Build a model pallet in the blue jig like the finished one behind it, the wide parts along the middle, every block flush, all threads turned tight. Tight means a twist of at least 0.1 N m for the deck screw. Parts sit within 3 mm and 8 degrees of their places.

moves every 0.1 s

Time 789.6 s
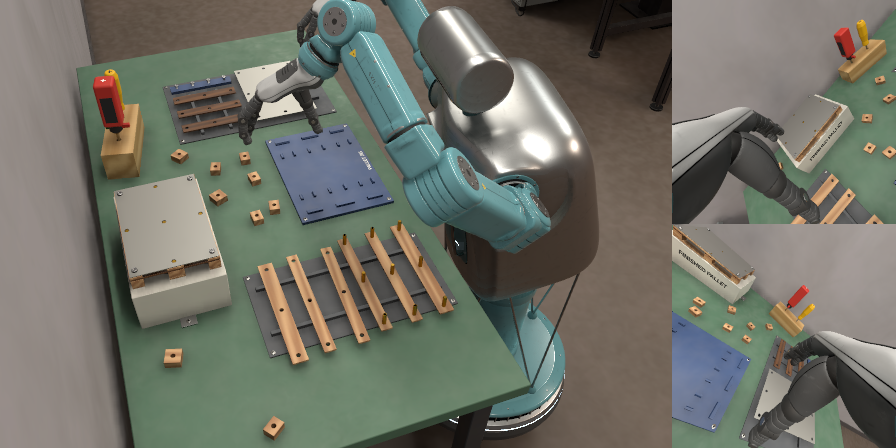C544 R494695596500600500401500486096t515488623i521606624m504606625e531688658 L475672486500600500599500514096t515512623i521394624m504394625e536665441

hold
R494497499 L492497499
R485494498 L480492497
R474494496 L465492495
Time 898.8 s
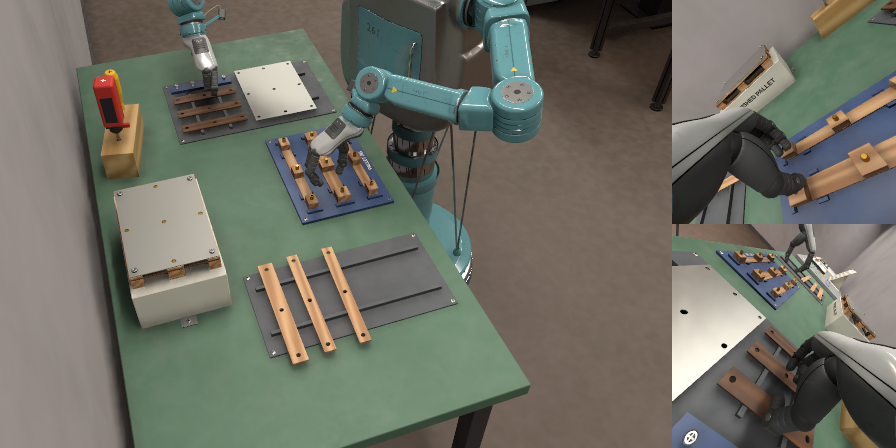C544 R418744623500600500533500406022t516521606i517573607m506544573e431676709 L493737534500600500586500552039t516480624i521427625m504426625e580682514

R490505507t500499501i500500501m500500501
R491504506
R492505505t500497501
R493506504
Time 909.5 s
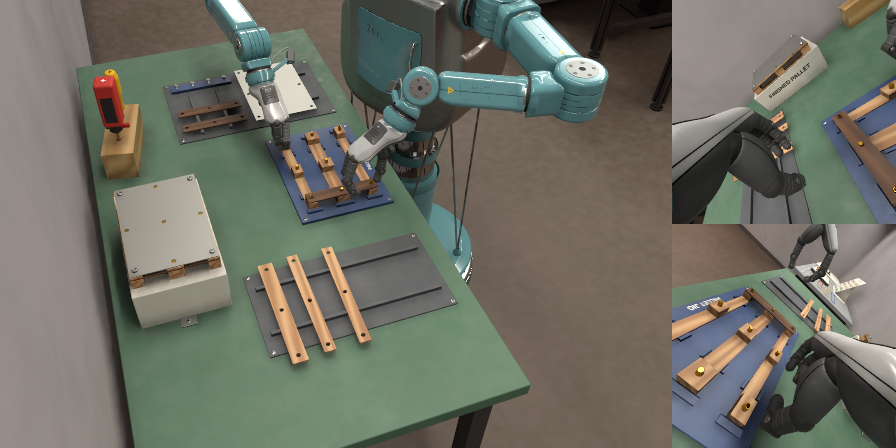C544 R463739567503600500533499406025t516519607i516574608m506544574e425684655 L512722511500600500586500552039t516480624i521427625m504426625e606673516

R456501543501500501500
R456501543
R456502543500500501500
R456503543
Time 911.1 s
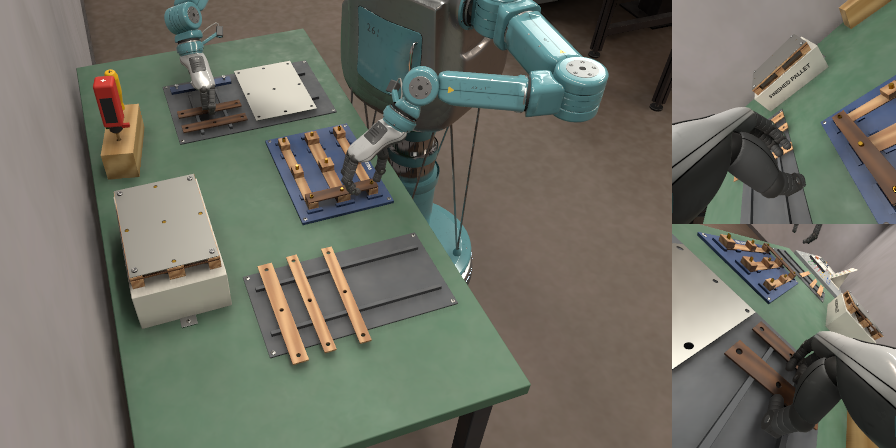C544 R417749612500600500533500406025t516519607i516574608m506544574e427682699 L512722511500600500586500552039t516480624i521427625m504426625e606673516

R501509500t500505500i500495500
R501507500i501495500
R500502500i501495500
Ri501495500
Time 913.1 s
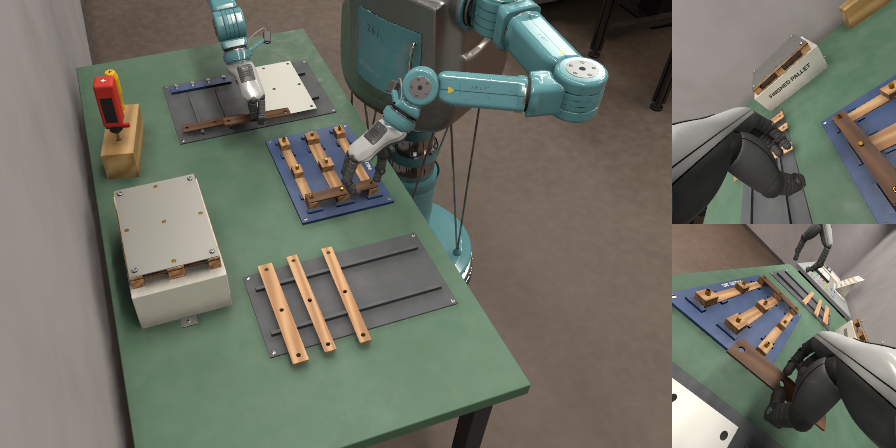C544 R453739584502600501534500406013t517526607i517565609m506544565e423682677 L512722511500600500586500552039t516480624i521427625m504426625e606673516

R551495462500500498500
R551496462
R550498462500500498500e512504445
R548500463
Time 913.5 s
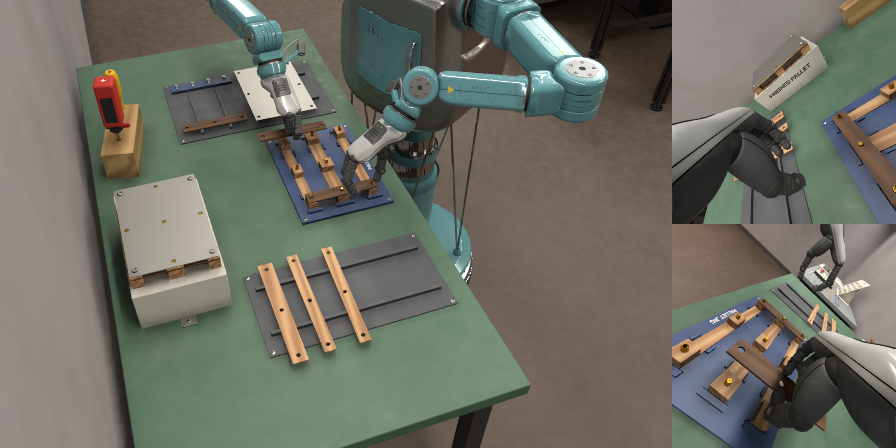C544 R475738568505600502534500406014t517526607i517565609m506545563e425684654 L512722511500600500586500552039t516480624i521427625m504426625e606673516

R546502465500499499500
R540506471
R531509477
R519513486
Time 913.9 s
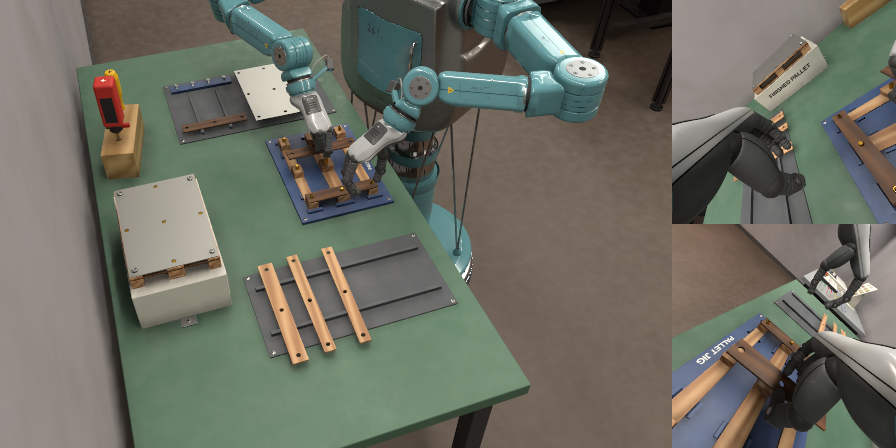C544 R490741556505600502535500406014t517526607i517565609m506545563e434688636 L512722510500600500586500552039t516480624i521427625m504426625e606673516

R509515493
R503510498
R501504499
hold
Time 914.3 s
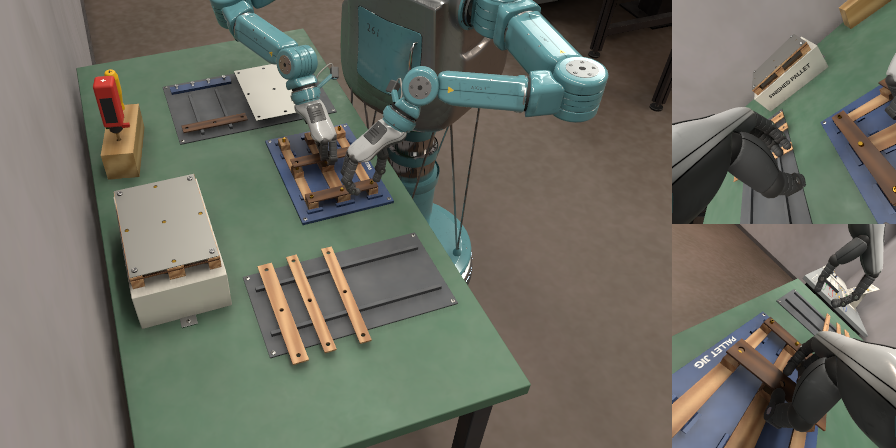C544 R492744555505600502535500406014t517526607i517565609m506545563e436691634 L512722511500600500586500552039t516480624i521427625m504426625e606673516

R500500500
hold
R500501500500500499500t498503498
R500503500
R500505501
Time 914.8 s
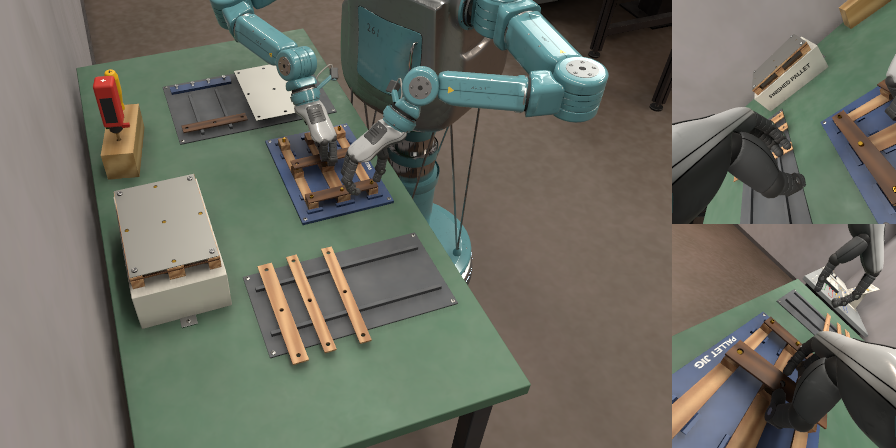C544 R492745555506600502535500406014t516526607i517565609m506545563e436691634 L512722511500600500586500552039t516480624i521427625m504426625e606673516

R500505501
R500503500
hold
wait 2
R500500500501503500500
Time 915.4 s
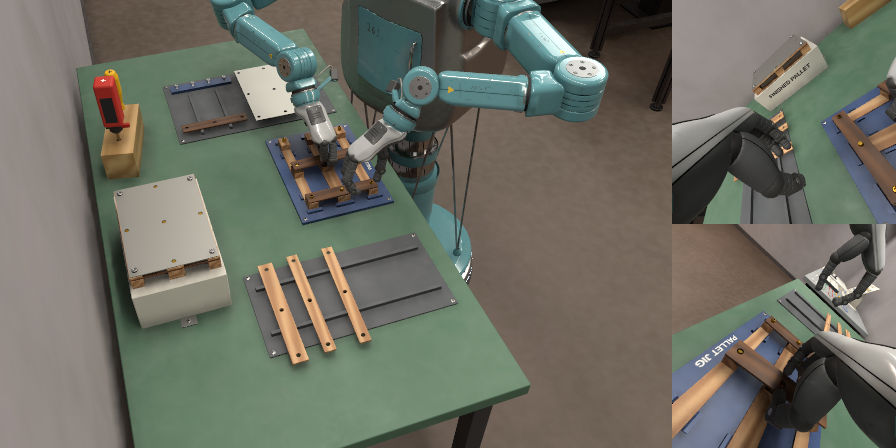C544 R492745555506600502535499406014t516526607i517566609m506545563e436692634 L512722511500600500586500552039t516480624i521427625m504426625e606673516

R500497500501505500500
R500498500e500496498
R501501500
R500504500
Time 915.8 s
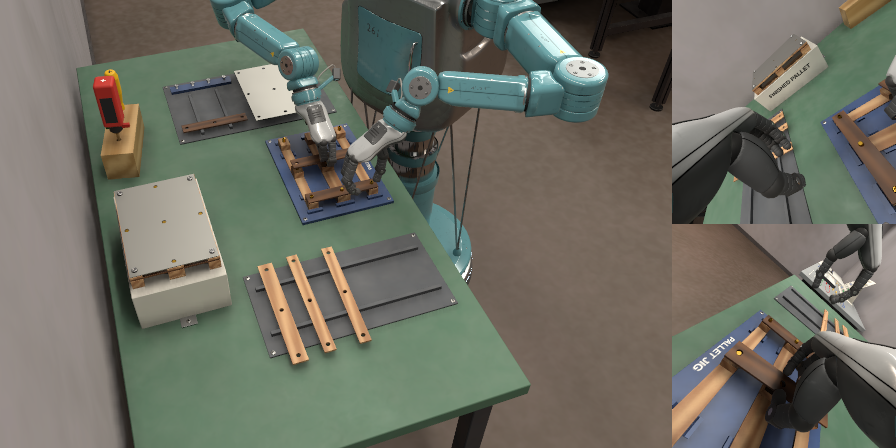C544 R492745555507600502531500405014t516526607i517566609m506545563e436691634 L512722511500600500586500552039t516480624i521427625m504426625e606673516

R500505500
hold
hold
hold
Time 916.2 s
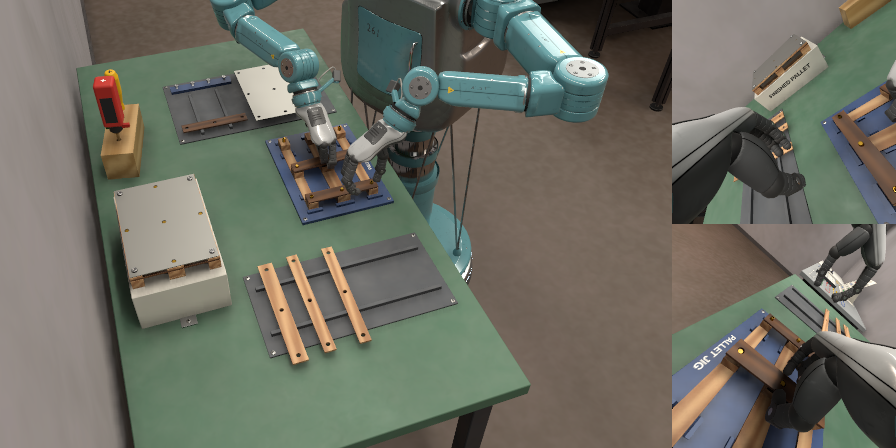C544 R492746555507600502531500405014t516526607i517566609m506545563e436692634 L512722510500600500586500552039t516480624i521427625m504426625e606673516

R500503501
R500505501
hold
R499502500
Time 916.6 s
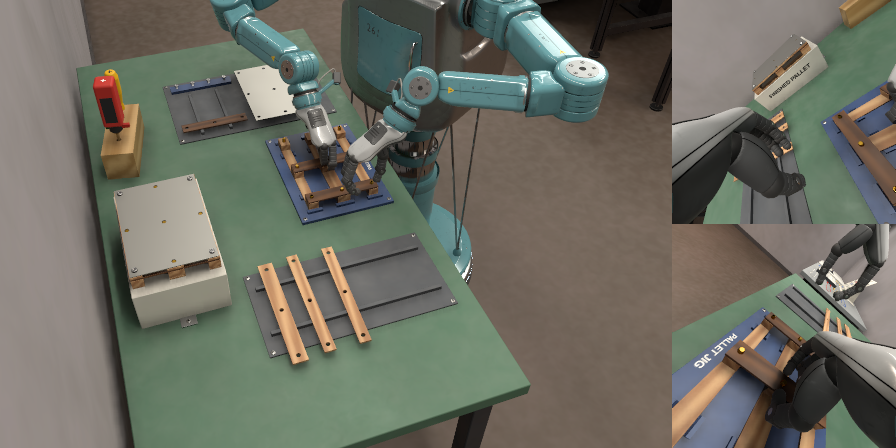C544 R492748555507600502531500405014t516526607i517566609m506545563e436692634 L512722510500600500586500552039t516480624i521427625m504426625e606673516

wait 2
R500501501t500502499i501494498
R500502501t500501499i500498499
Rt500499500i500501500
Rt500498500
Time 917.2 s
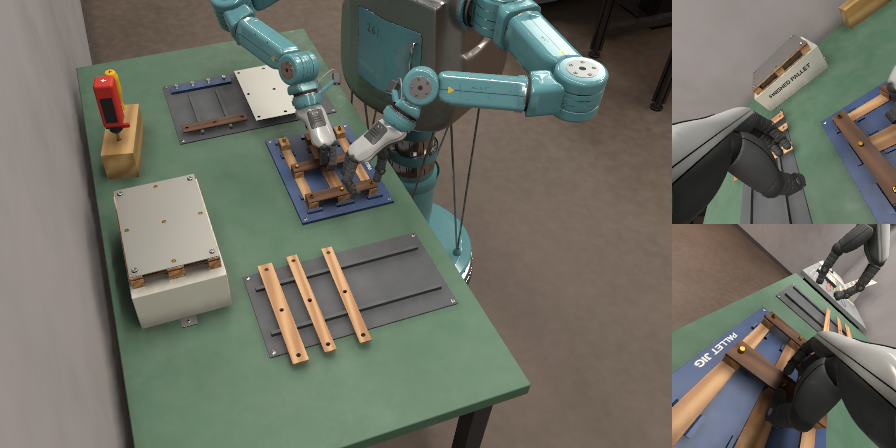C544 R492748555507600502531500405014t516526607i517566609m506545563e436692634 L512722511500600500586500552039t516480624i521427625m504426625e606673516

R500501500t500497500i500502500
R499498501t500497500i500503500
R494488504t499495500i499508500m500500502
R485478508500500501500t500495500i499509499m500499506
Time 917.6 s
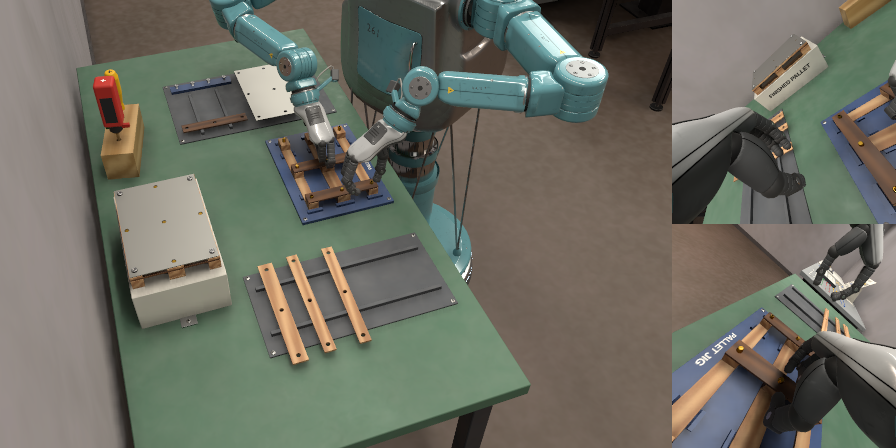C544 R490745556506600502531500405022t516521607i517572609m506545564e435691635 L512722510500600500586500552039t516480624i521427625m504426625e606673516

R470479517t500497500i499505499m500498507
R457486526500499501500m500499507
R448493531i500499500m500500505e478487548
R445496532499499501500m500500504e481488552
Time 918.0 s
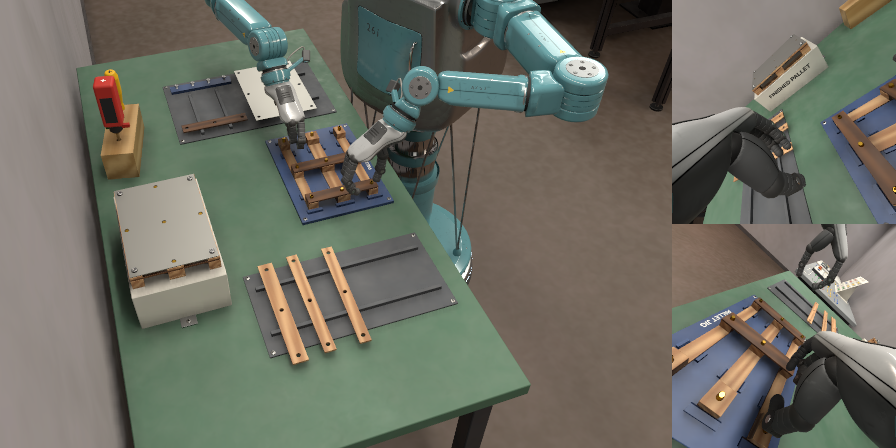C544 R471739568505600502532500405025t516519607i516575608m506543572e427686650 L512722511500600500586500552039t516480624i521427625m504426625e606673516

R445499533e486491551
R446501533500499502500
R446502533500499502500
R445503533500499502500
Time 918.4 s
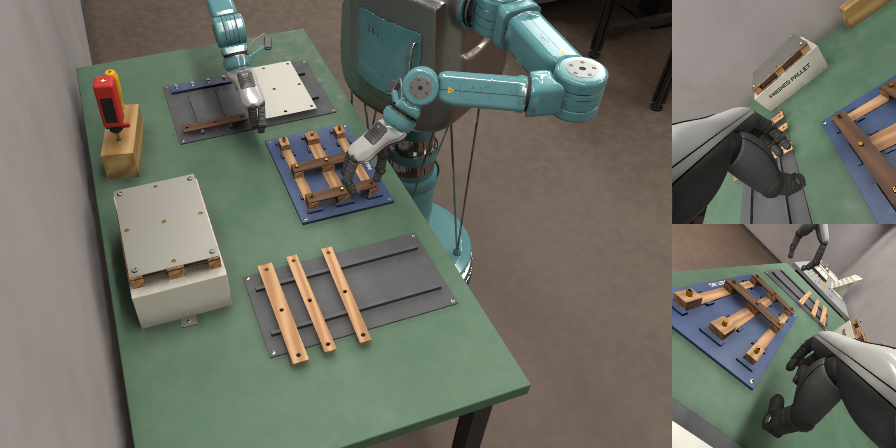C544 R448740582502600501533500405024t516519607i516575608m506543574e423683671 L512722511500600500586500552039t516480624i521427625m504426625e606673516

R446506532
R449508531500500502500
R455511527
R463514522500499501500e503501517
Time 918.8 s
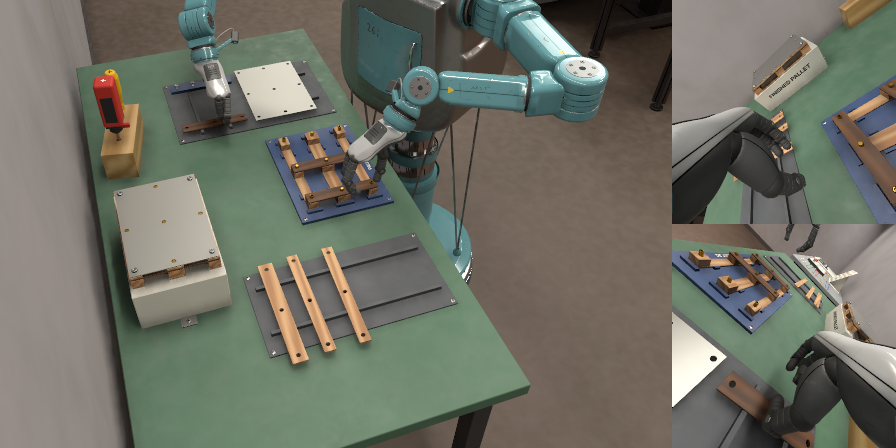C544 R428744594501600500533500405024t516519607i516575608m506543574e424683685 L512722511500600500586500552039t516480624i521427625m504426625e606673516

R476517514e502502508
R487518507
R495512503500500501500
R499505501
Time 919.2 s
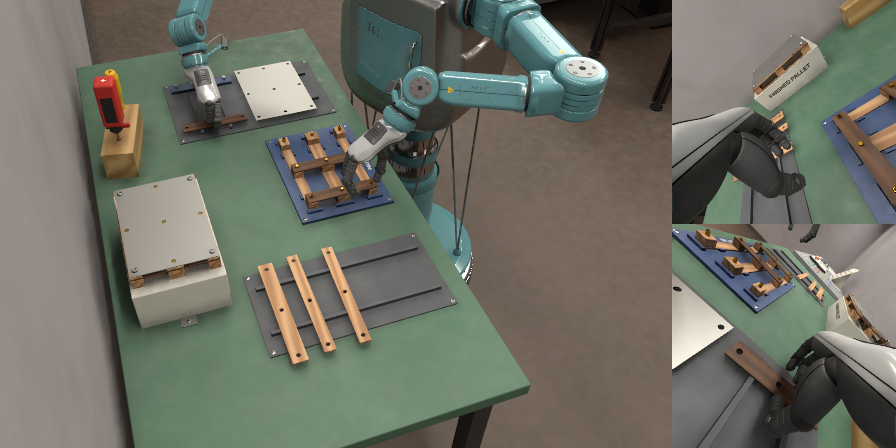C544 R423749597500600500533500406024t516519607i516575608m506543574e424685687 L512722510500600500586500552039t516480624i521427625m504426625e606673517

hold
hold
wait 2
R500504500t501504500i501495500
R500508500
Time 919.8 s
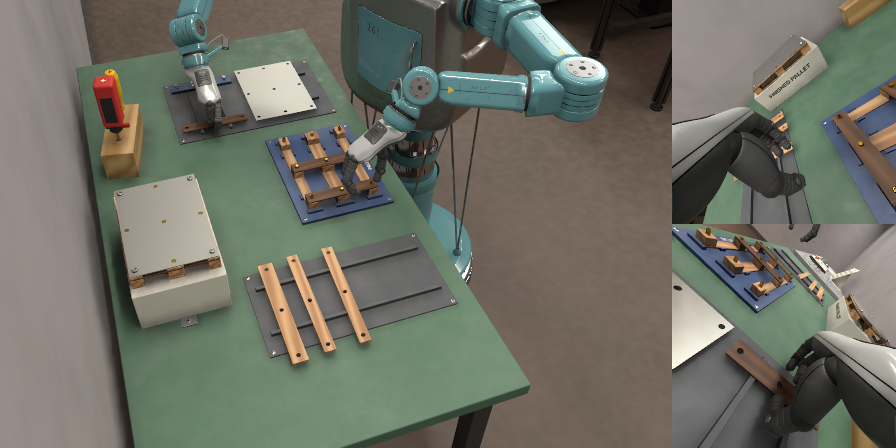C544 R423750597500600500533500406023t516520607i516574608m506543574e424685687 L512722511500600500586500552039t516480624i521427625m504426625e606672516

R500507500i501495500
R500503500i500495500
Ri500495500
Rt500503500i500495500
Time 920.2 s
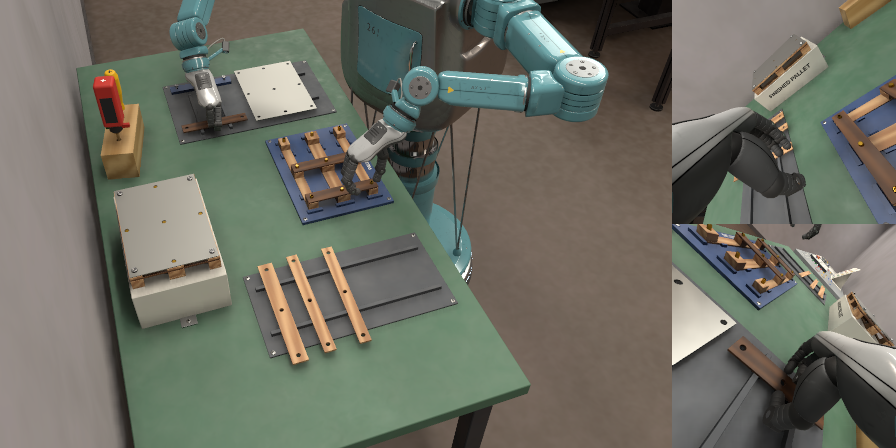C544 R423752597500600500533500406016t517523607i517567608m506543574e425686687 L512722511500600500586500552039t516480624i521427625m504426625e606673516

Rt501504500i501495500
Rt501504500i501495500
Rt500501499i500498499
R500500500t500503498i501497498m500500498
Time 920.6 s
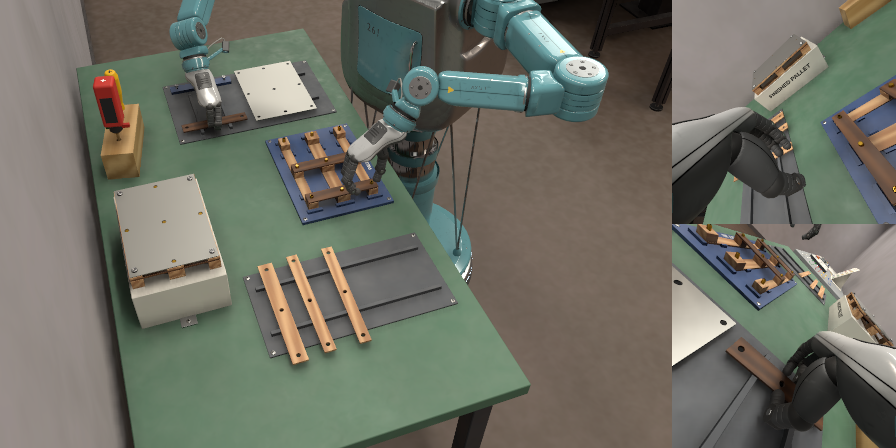C544 R423752597500600500533500406014t517525607i518564609m506543574e425686687 L512722511500600500586500552039t516480624i521427625m504426625e606672517

R500498500m500500497
R501493500t500505498i501494498m500500497
R508485497m500500497
R518479494
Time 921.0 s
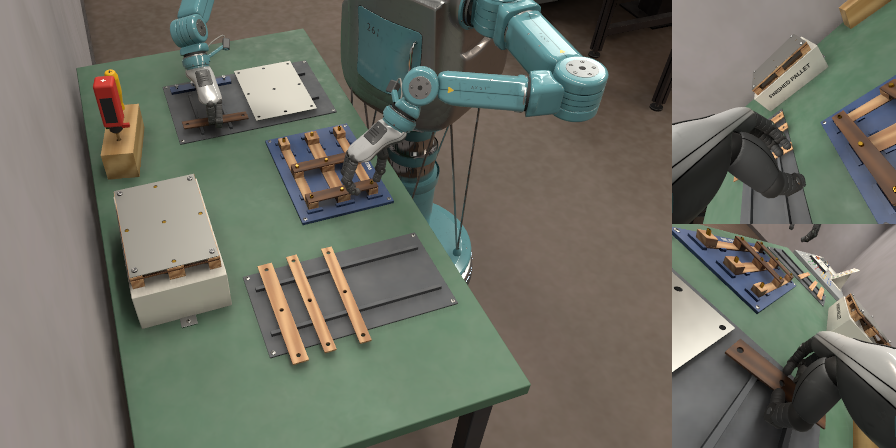C544 R424749597500600500533500406013t517526607i518565609m506543570e424685687 L512722511500600500586500552039t516480624i521427625m504426625e606673516

R533478490500500499500m500500497
R547481487501500498500
R555486485501500498500i501493497m500500497e497495483
R558489484501499498500e496495478
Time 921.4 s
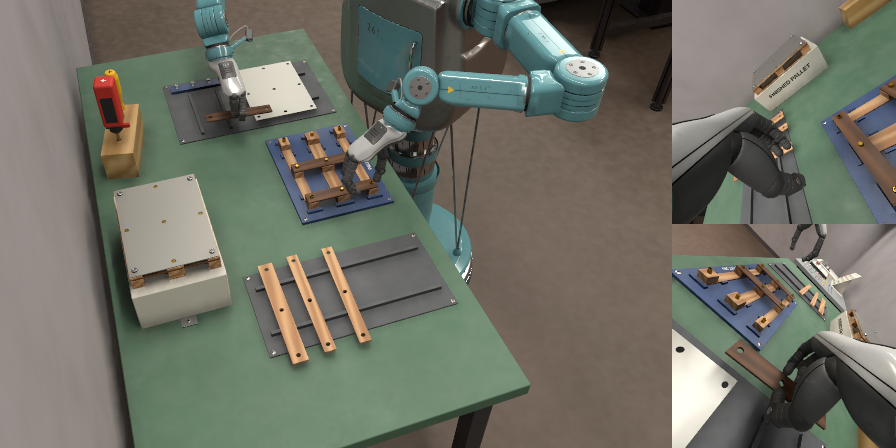C544 R442741592501600501533500406013t517526607i518565609m506543567e423682683 L512722511500600500586500552039t516480624i521427625m504426625e606672516

R559491483500499497500m500500497
R559494483
R557497484501500498500
R553500486501500498500m500501498
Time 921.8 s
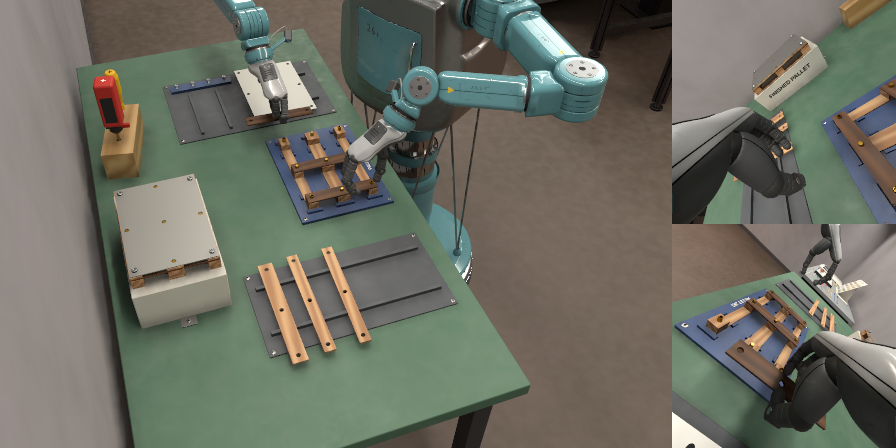C544 R467738585504600502534500406013t517526607i518565609m506543564e423683670 L512722511500600500586500552039t516480624i521427625m504426625e606673516

R545504487500500498500
R535509490
R522513494500500499500
R511515497
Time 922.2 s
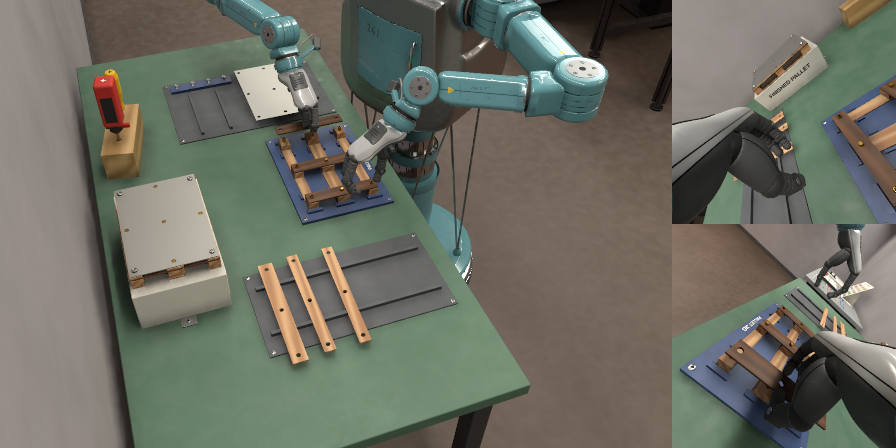C544 R482741580506600502535500406013t517526607i518565609m506544563e425688658 L512722510500600500586500552039t516480624i521427625m504426625e606673516

R503510499
hold
hold
R500501500
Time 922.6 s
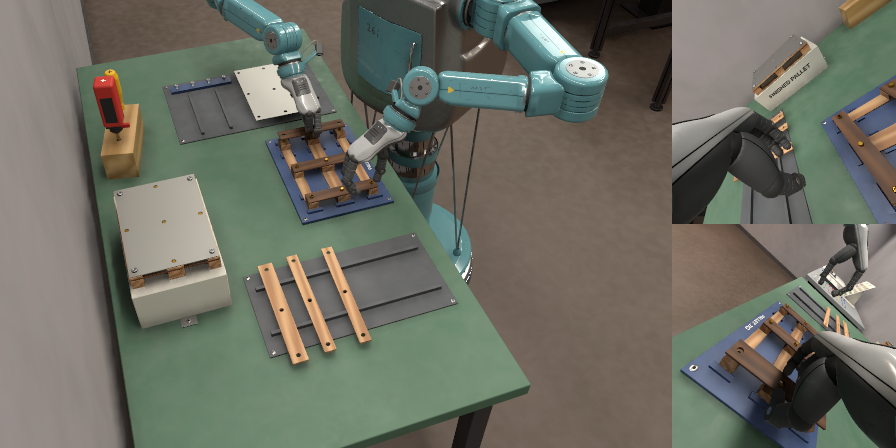C544 R483744580506600502535500406013t517526607i518565609m506544563e426690658 L512722511500600500586500552039t516480624i521427625m504426625e606673516

R500502499500501500500
R500503499
R500503500
R500504500
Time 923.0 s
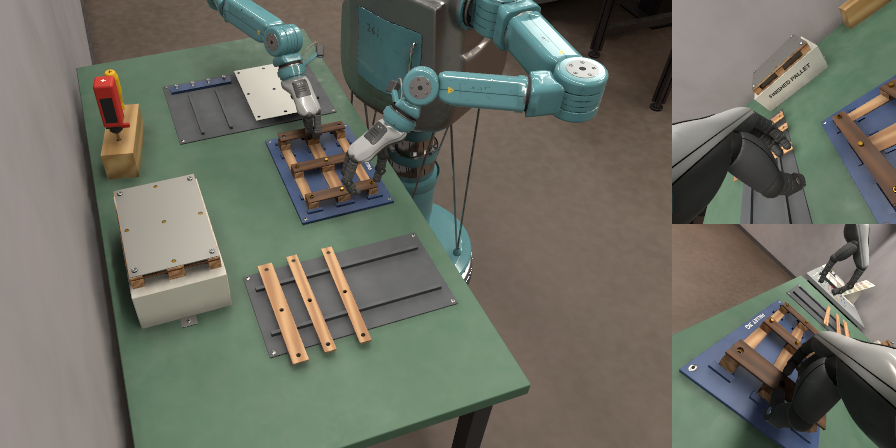C544 R483745580506600502534500406013t517526607i518565609m506544563e426691658 L512722511500600500586500552039t516480624i521427625m504426625e606673516

R500504500
R500503500
hold
hold
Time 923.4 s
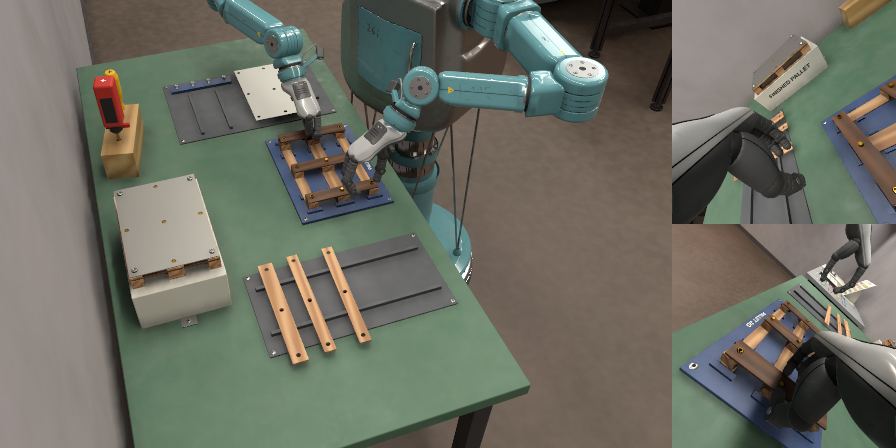C544 R483746580506600502534500406013t517526607i518565609m506544563e426692658 L512722511500600500586500552039t516480624i521427625m504426625e606673516

hold
hold
hold
hold
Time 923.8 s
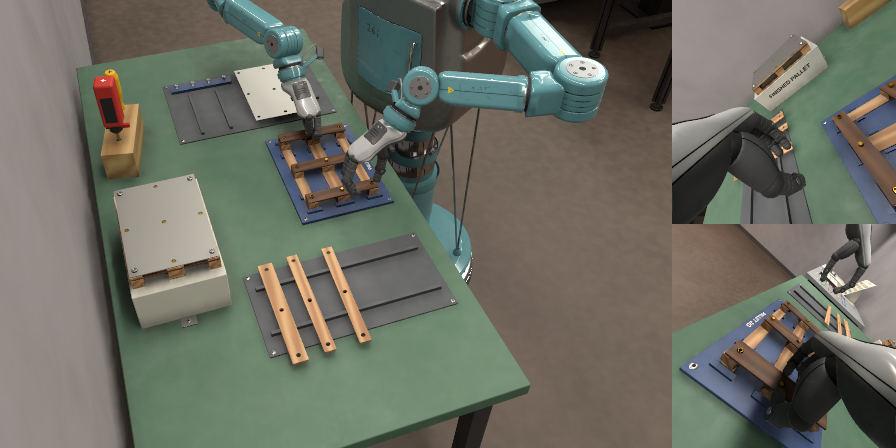C544 R483746580506600502534500406013t517526607i518565609m506544563e426692658 L512722511500600500586500552039t516480624i521427625m504426625e606673516

hold
R500502500
R500504500
R500504500
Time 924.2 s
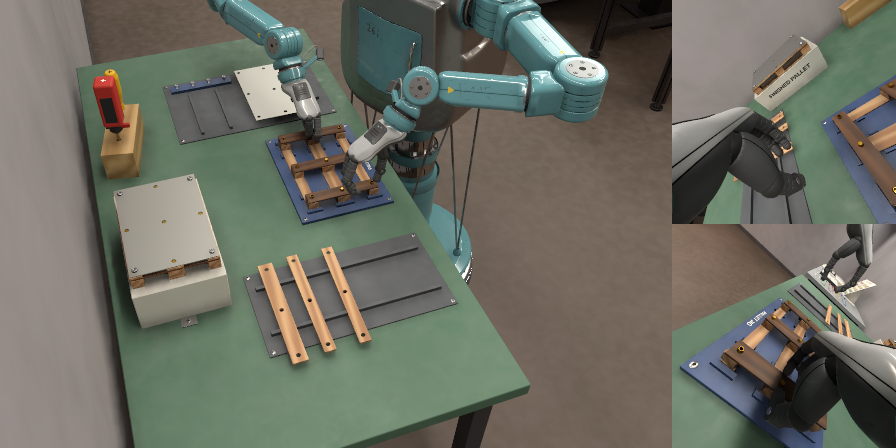C544 R483747580506600502534500406013t517526607i518565609m506544563e426692658 L512722511500600500586500552039t516480624i521427625m504426625e606673516

hold
hold
hold
R500501500t500502499i501496498 L501502493500499500500
R500502500t501500500i500499500 L502505486
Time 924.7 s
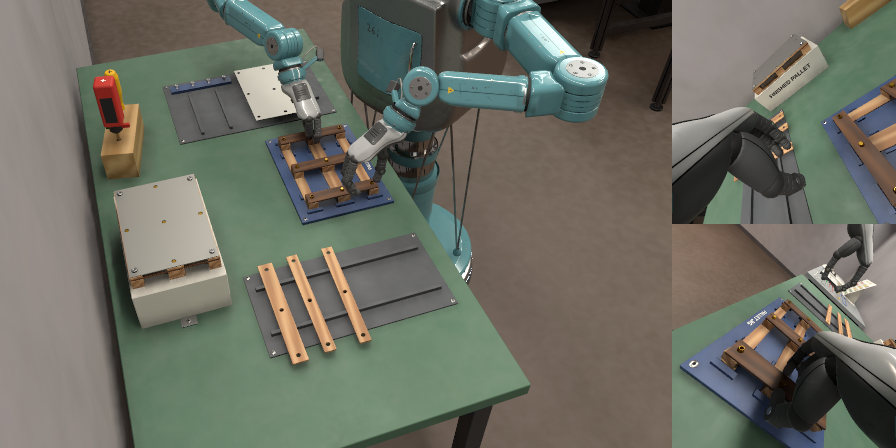C544 R483747580506600502534500406013t518526607i518565609m506544563e426692658 L512722510500600500585500552039t516480624i521427625m504426625e606673516

Rt500499500i500501500 L502507481500498500500
Rt500498500i500502500 L502508478500496500500
R500500500t499497500i499503500 L503509474500495500500
R499498501t499497500i499504500 L503510471500494500500
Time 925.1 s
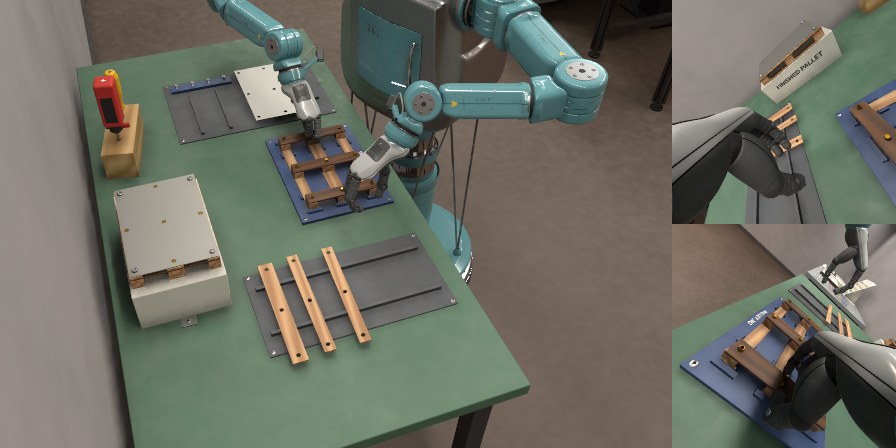C544 R483748580506600502534500406016t518524607i518567609m506544563e426693658 L513726500500600500583500556039t516480624i521427625m504426625e606674517

R495490505t499496499i499506499m500499504e496489506 L503511469500493500500
R488482511t500498499i500504499m500499507 L503512469500493500500
R477481522m500499507 L503512472499494500500
R469485531t500501500m500500506 L503512475499495500500
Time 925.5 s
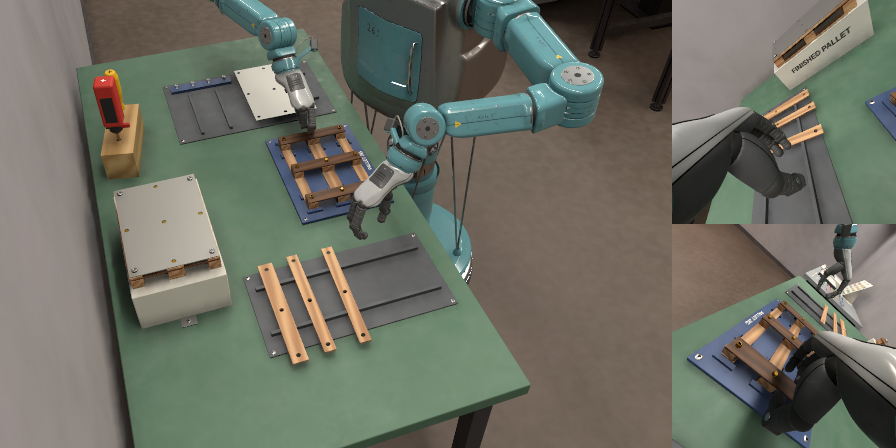C544 R478742585506600502534500406021t517521606i517572608m506543569e424687665 L514731487500600500577500564039t516480624i521427625m504426625e605676516

R465489535m500501505 L502511478500496500500
R467491533 L502510480500496500500
R472493527 L502510484
R478495521m500500501 L501511489499498500500
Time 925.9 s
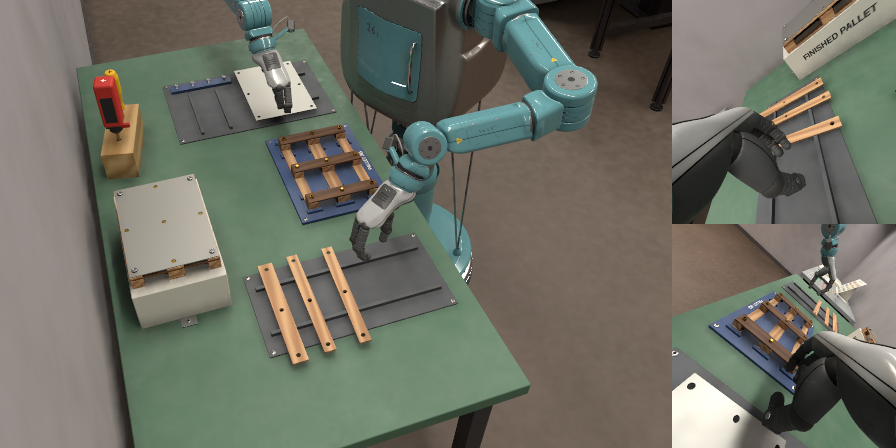C544 R464738598506600502534499406021t517522606i517572608m506544574e424682685 L515735479500600500573500568039t516480624i521427625m504426625e603677516

R487497512 L500507494
L500502498
hold
hold
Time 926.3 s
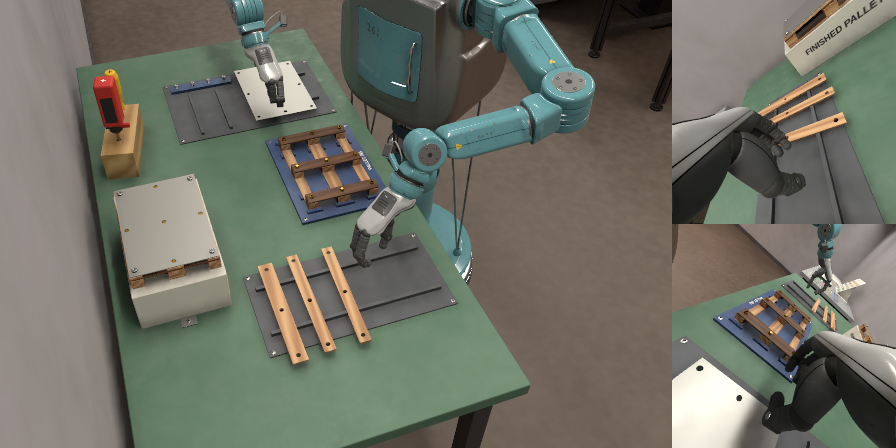C544 R461737601506600502534500406021t517522606i517572608m506544574e424681690 L515737477500600499573500569039t516480624i521427625m504426625e602678516

hold
L500500500
Lt499503501i499495502m501504498
Lt499513501i498485502m501517487
Lt500524500i496475500m502529467
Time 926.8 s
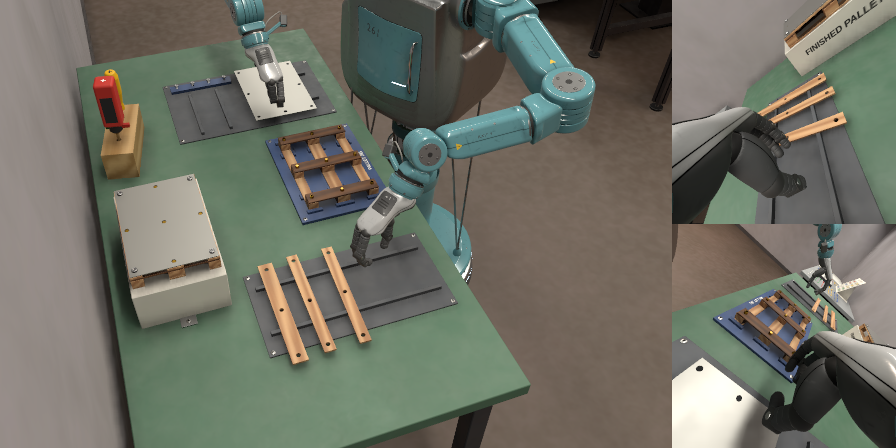C544 R461737601506600502534500406021t517522606i517572608m506544574e424681690 L515737477500600499573500569043t515484625i520420627m504433621e602678516

Lt500526498i495475497m502523459
Lt500520497i496483496m502511465
Li498492498
Lm500501492
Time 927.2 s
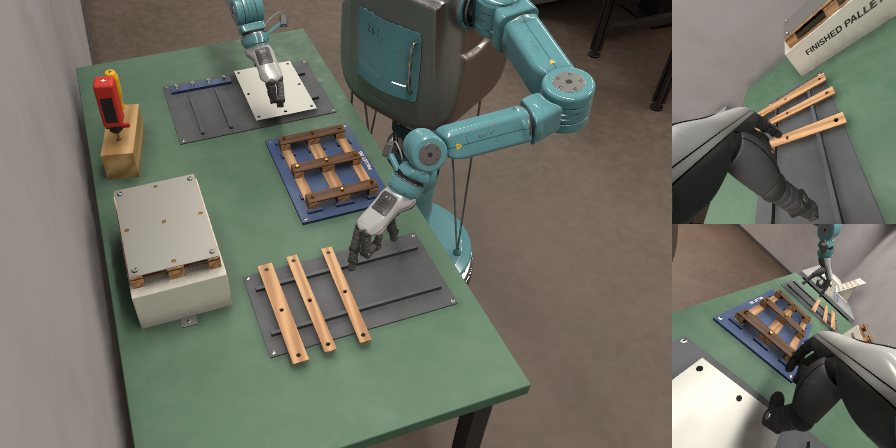C544 R461737601506600502534500406021t517522606i517572608m506544574e424681690 L515737477500600499573500569070t515511623i515395624m506456577e602678516

hold
Lm500500499
hold
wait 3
B498505495
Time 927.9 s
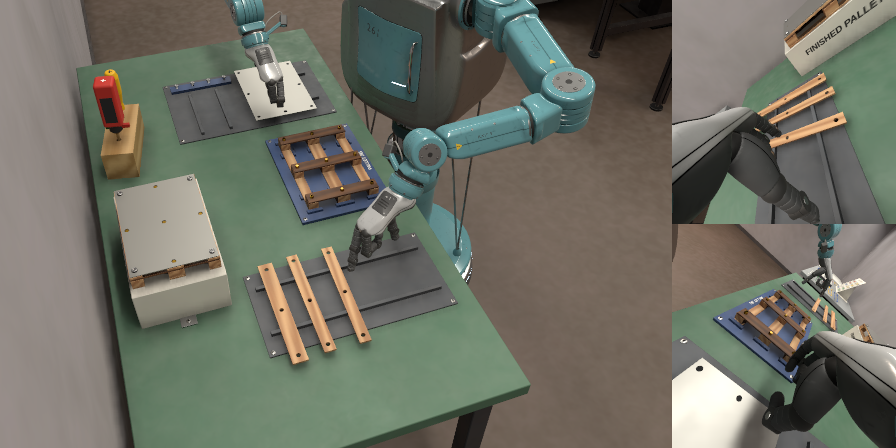C544 R461737601506600502534500406021t517522606i517572608m506544574e424681690 L515737477500600499573500569072t515512623i515394624m506456574e602678516

B496515486
B493528475
B490539465
B487547456
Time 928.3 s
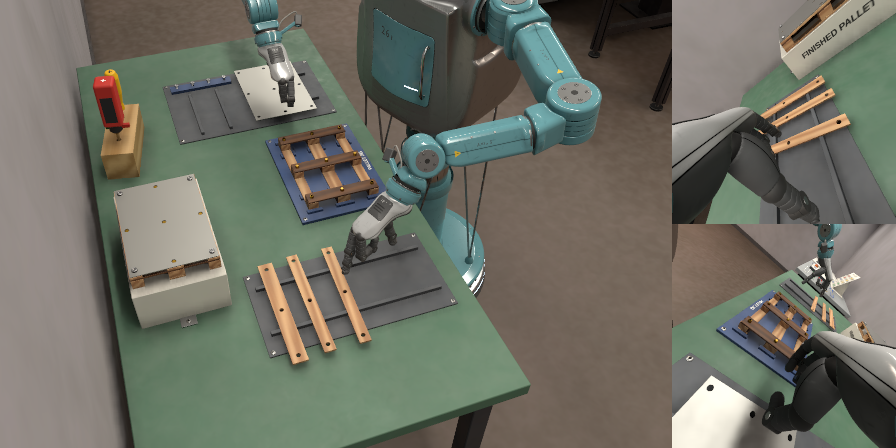C544 R470737602506600501525500403021t517522606i517572608m506544574e437681693 L513737474500600499578500562072t515512623i515394624m506456574e603678507

R501500500 B486554449
B485559445
B485562443
B485562442
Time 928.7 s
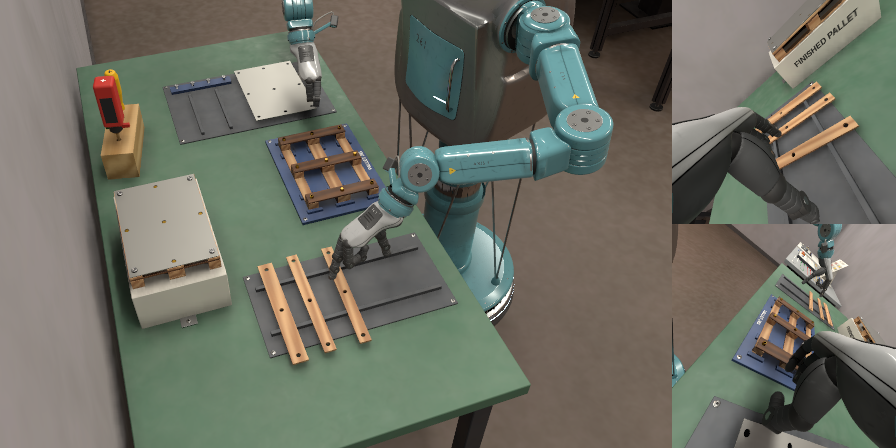C544 R487737602506600500509500400021t517522606i517572608m506544574e469681697 L508737469500600499588500548072t515512623i515394624m506456574e602678487

B486560444
B487555448
B488548454
B489540462
